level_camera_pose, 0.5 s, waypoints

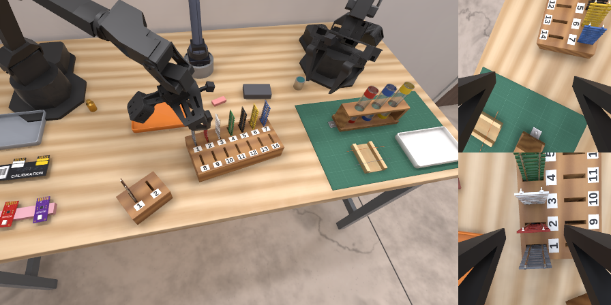R -38 457 371, 30 94 13, 37 1 -93, 50. L 234 383 430, -25 88 -41, -53 23 82, 66. Camera 588, 5 85 52, 100 -6 0
R490614343530594513537501407050 L558596357475588459447523582066

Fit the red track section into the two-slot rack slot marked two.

R491621343531594512536500407050 L558596357475588460447523582066
